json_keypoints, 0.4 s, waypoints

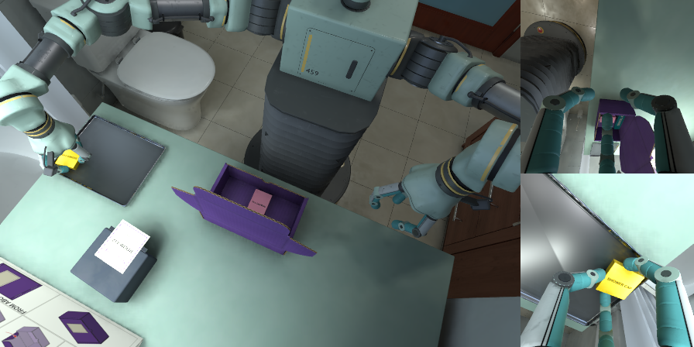R 546 -528 20, 0 0 -100, 12 -99 0, 39, tips 0 -11 143, 33 15 146, -32 14 145. L 434 216 177, 8 -18 -98, 79 61 -4, 44, tips 0 30 147, 26 -15 147, -26 -15 147. Base. Camera 702 17 745, -38 -11 -92, -37 93 4
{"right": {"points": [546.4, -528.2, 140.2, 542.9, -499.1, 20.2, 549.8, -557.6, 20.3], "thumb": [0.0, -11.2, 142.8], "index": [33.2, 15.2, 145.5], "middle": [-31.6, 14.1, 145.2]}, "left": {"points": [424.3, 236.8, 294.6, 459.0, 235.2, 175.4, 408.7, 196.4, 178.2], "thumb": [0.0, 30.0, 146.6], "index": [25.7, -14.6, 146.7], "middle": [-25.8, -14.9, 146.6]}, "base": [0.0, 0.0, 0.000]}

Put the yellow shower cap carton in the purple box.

{"right": {"points": [546.5, -528.4, 146.4, 543.8, -506.7, 26.4, 549.0, -550.2, 26.5], "thumb": [0.0, -7.1, 141.2], "index": [12.2, 10.2, 139.5], "middle": [-10.4, 11.6, 139.2]}, "left": {"points": [424.1, 236.8, 294.6, 458.8, 235.0, 175.5, 408.6, 196.3, 178.3], "thumb": [0.0, 29.4, 146.8], "index": [26.0, -14.7, 146.8], "middle": [-25.8, -14.8, 146.4]}, "base": [0.2, 0.0, 0.000]}
